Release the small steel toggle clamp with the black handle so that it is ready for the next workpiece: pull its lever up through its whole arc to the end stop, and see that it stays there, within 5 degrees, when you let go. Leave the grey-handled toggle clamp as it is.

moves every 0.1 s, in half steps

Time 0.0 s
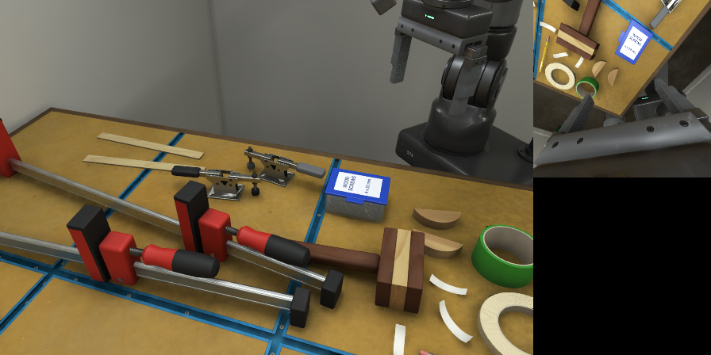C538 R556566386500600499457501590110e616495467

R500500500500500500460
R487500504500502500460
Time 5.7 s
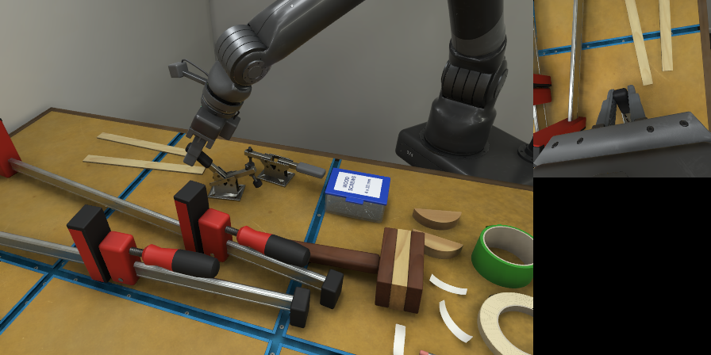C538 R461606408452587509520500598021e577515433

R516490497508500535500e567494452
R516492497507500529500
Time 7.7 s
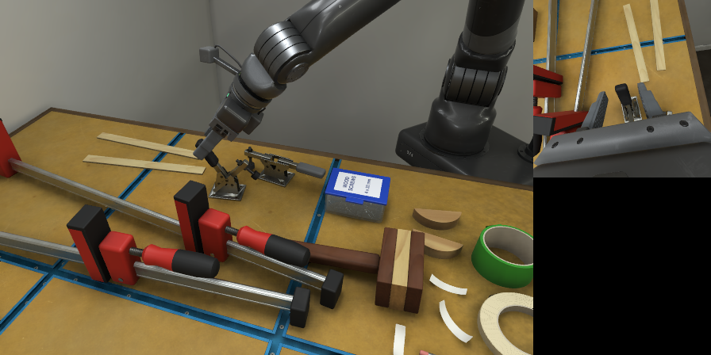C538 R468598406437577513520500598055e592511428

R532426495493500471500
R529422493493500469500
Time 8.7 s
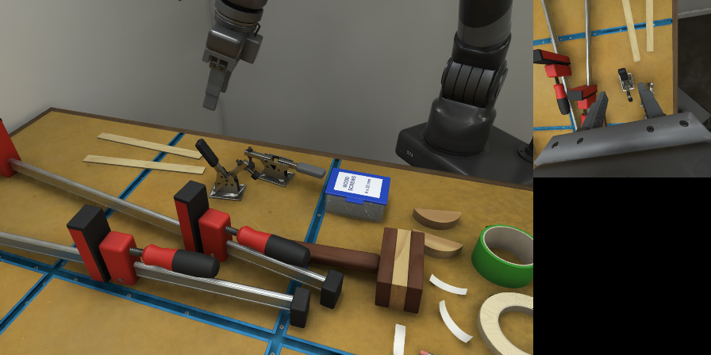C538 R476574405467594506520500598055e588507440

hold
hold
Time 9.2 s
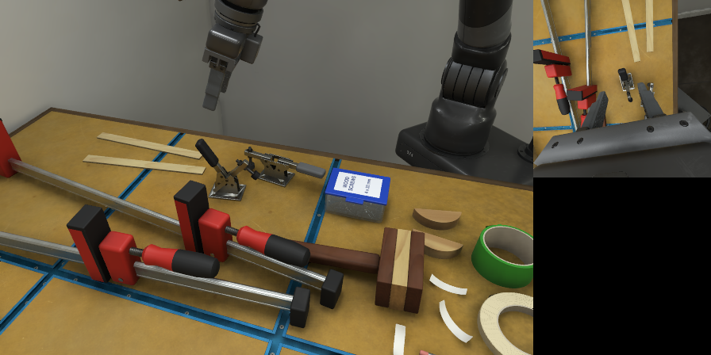C538 R476574405467594506520500598055e588507440

done
